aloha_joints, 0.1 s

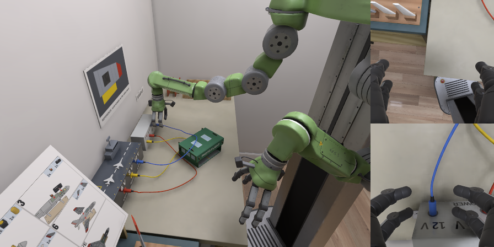R joints 36 21 33 43 41 -120 -62, 509 -504 59, 0 0 -100, 38 92 0, 59, tips 19 -37 138, 18 38 139, -18 38 139, -18 -38 138. L joints -10 -54 59 122 50 -135 133, 346 151 188, 34 -6 -94, -29 -96 -5, 126, tips 18 74 147, 18 -74 147, -18 -74 147, -18 74 147. Torso joints 748. Base. Camera 596 500 732, -18 -80 -57, -97 24 -3
[-0.170, -0.938, 1.024, 2.124, 0.877, -2.354, 2.313, 1.00, 0.018, 0.074, 0.147, 0.018, -0.074, 0.147, -0.018, -0.074, 0.147, -0.018, 0.074, 0.147, 0.620, 0.368, 0.582, 0.746, 0.710, -2.090, -1.085, 0.47, 0.019, -0.037, 0.138, 0.018, 0.038, 0.139, -0.018, 0.038, 0.139, -0.018, -0.038, 0.138, 0.748, 0.000, 0.000, 0.000]

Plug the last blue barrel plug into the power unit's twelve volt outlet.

[-0.169, -0.938, 1.024, 2.124, 0.878, -2.354, 2.312, 1.00, 0.018, 0.074, 0.147, 0.018, -0.074, 0.147, -0.018, -0.074, 0.147, -0.018, 0.074, 0.147, 0.609, 0.305, 0.648, 0.796, 0.711, -2.138, -1.051, 0.47, 0.019, -0.037, 0.138, 0.018, 0.038, 0.139, -0.018, 0.038, 0.139, -0.018, -0.038, 0.138, 0.748, 0.000, 0.000, 0.000]
